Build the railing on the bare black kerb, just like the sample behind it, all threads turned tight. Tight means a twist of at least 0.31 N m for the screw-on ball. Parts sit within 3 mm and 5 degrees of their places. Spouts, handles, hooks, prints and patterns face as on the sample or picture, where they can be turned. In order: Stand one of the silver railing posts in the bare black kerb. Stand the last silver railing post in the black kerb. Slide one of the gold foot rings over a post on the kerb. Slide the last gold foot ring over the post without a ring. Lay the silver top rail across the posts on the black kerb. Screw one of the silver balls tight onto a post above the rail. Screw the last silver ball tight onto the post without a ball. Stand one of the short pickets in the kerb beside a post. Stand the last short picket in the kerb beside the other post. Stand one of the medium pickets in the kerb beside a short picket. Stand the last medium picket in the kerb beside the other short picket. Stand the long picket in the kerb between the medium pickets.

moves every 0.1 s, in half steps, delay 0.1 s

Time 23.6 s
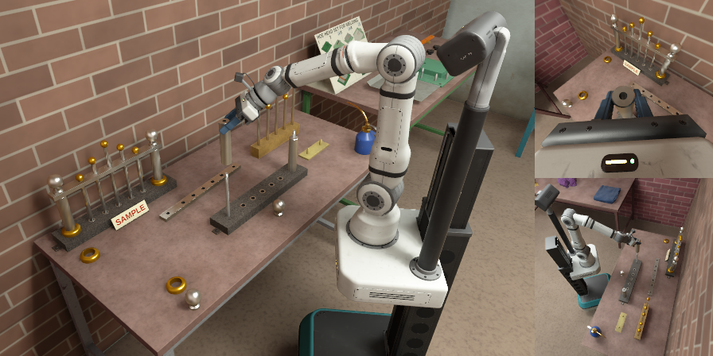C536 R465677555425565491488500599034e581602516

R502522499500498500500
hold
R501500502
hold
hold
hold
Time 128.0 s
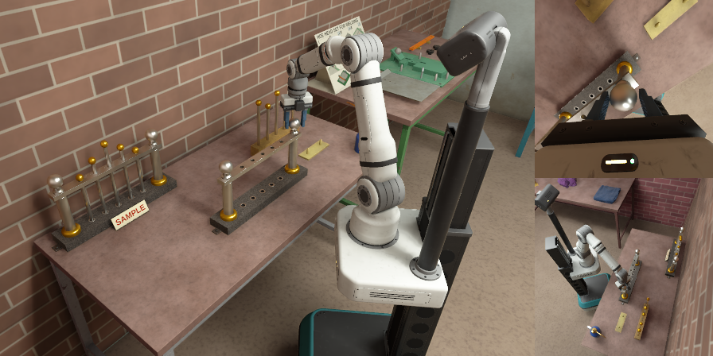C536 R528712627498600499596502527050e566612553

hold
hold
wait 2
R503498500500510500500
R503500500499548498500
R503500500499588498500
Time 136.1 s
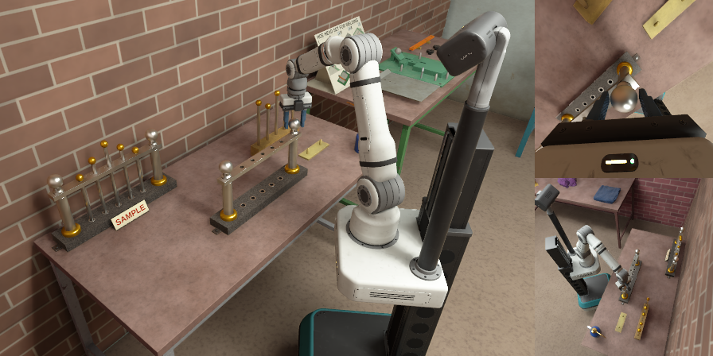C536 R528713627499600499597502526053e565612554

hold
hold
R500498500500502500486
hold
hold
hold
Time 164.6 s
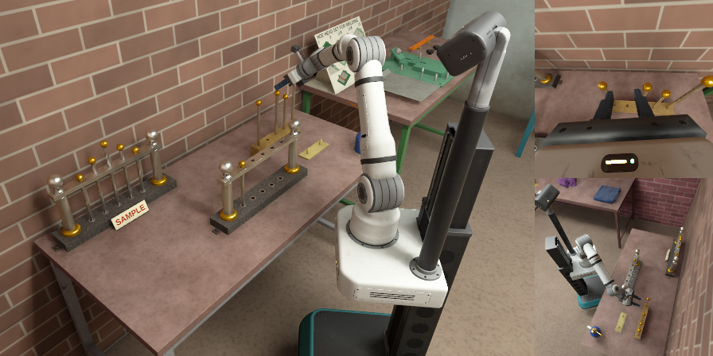C536 R514691677436565541555501584037e572618567

R529514612502518499500
R527532603502516499500
R521560584501516502500
R516578560501516502500
R508568531500512500500
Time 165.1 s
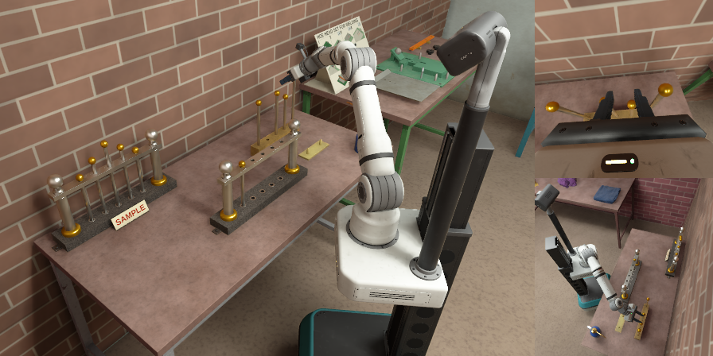C536 R521700702442564550566501575037e572633585

R504546512502508499500
R501522502
hold
hold
hold
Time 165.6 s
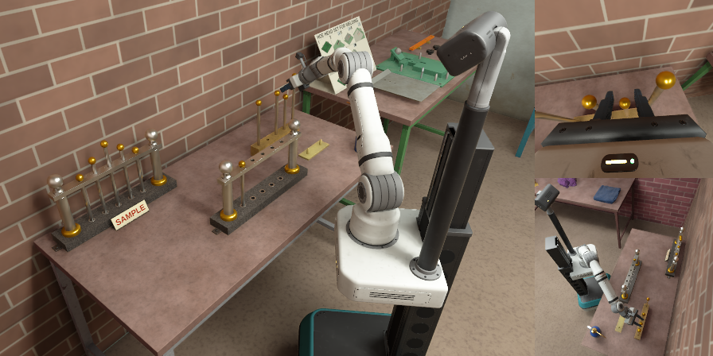C536 R522708705445564553570500572037e571637589

R500512500
R500524500
R499538498
R499540498
R499536498
R500524500
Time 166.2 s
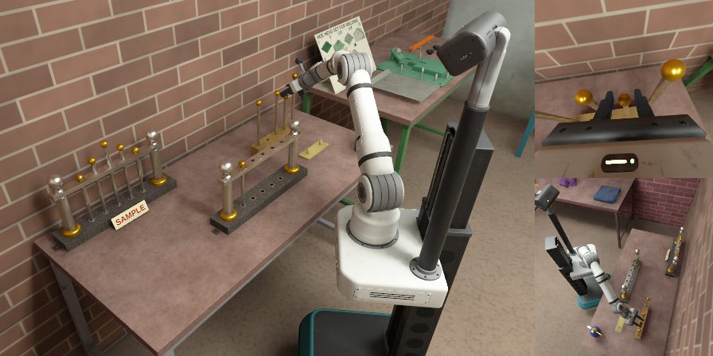C536 R522715705445564554570500572037e570639591

R502510499
R502502499
hold
hold
R500498500500500500463
hold
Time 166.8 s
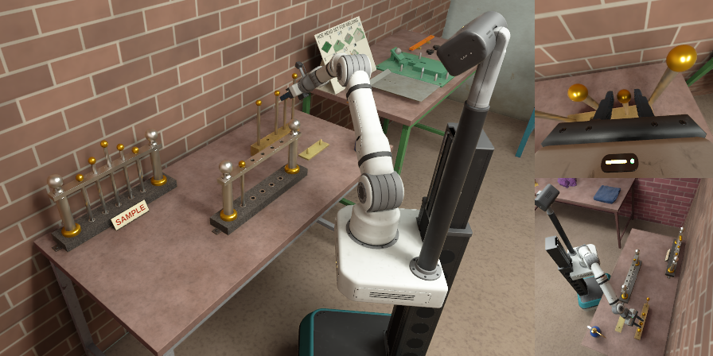C536 R522718705445564553570500572037e570641592

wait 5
R500500500
hold
hold
R500486500
R501470502
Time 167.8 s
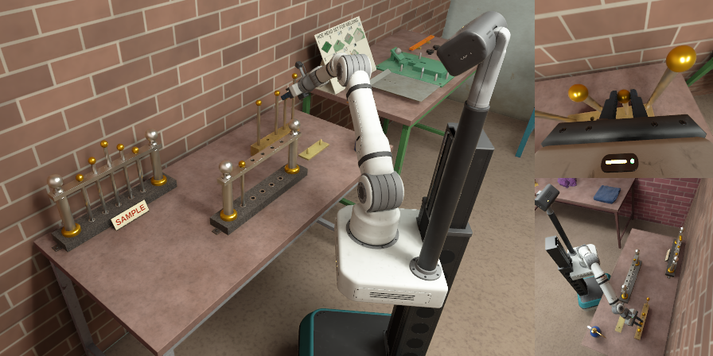C536 R522718705445564553570500572023e570641592

R500450500
R500442497
R499438491500498500500
R498438480500496500500
R496436454500494500500
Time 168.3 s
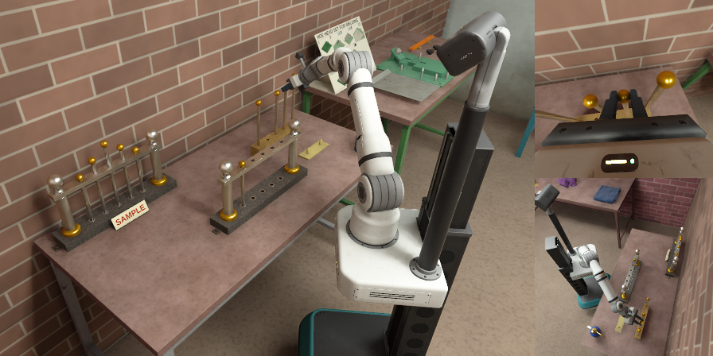C536 R522707704445564553569500572023e571636588

R493432429500494500500
R493430411500492500500
R492434407500492500500
R492440407498490501500
R491440405498490501500
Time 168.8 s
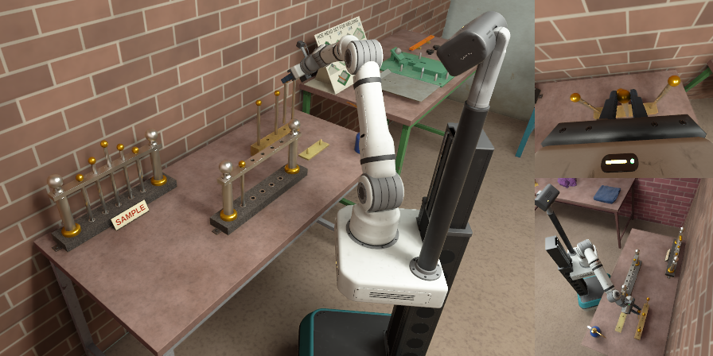C536 R520690687442564550565500576023e573621572

R493440404500490500500
R492440403500492500500
R492440403500492500500
R493440404500492500500
R493442404500490500500
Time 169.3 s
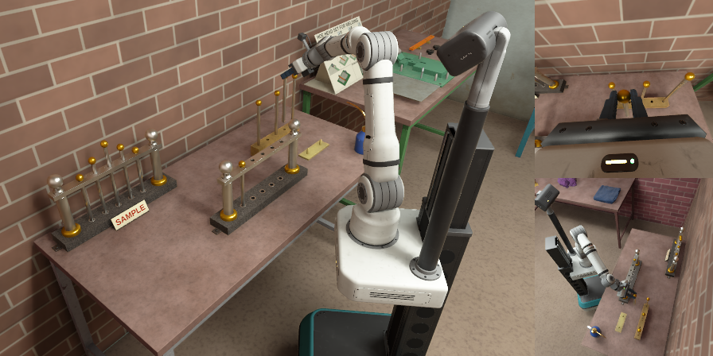C536 R518675662438564546560500580023e576609550

R491440405498490501500
R491440405500492500500
R493442404499492498500
R492446400500490500500
R492454400498490501500
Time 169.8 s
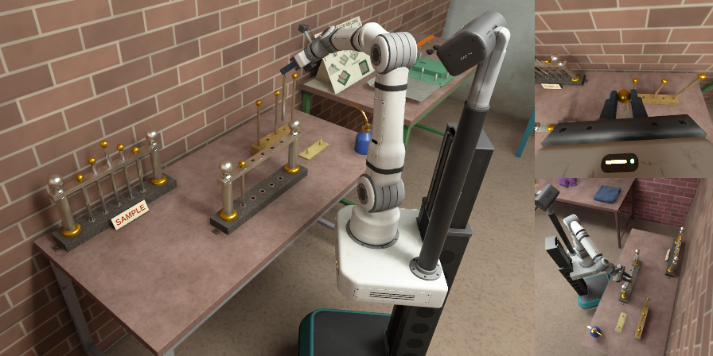C536 R517660637435564541553500585023e581603527

R491478405500492500500
R493506414500492500500
R495542437500492500500
R496564464
R498560487499496498500
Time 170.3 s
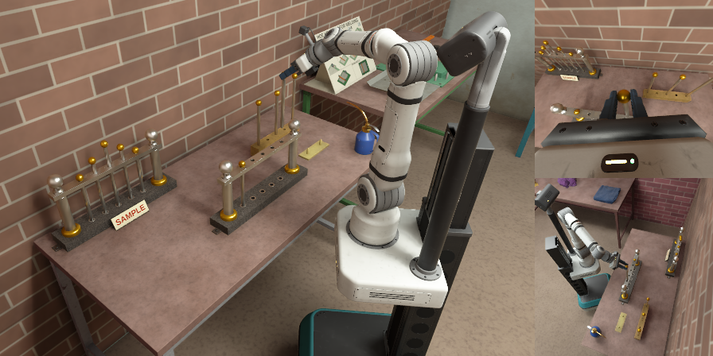C536 R515658615432563536547500588023e587602509

R499542496
R502520499
hold
R500500500
hold
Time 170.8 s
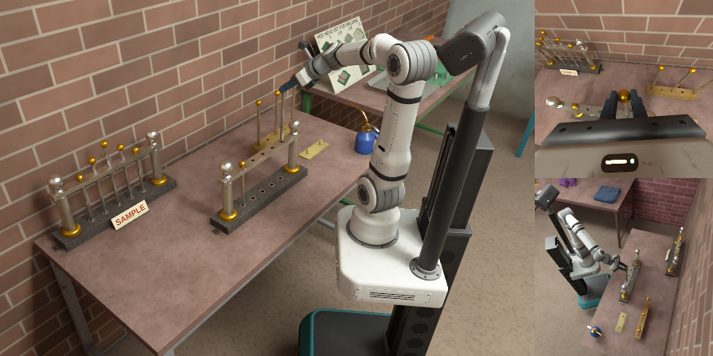C536 R515667613432564535546500589023e587602510

hold
R499506498
R499514498
R499522498
R500526500
R500540500
R500556500
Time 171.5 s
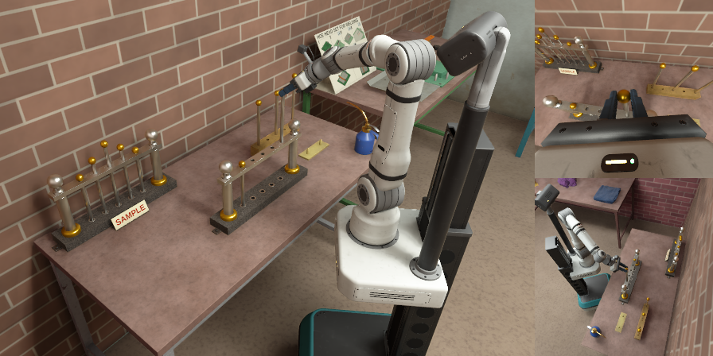C536 R514671613432564535546500589023e586602511

R498566501
R500570500498500501500
R500570500
R500570500
R500570500
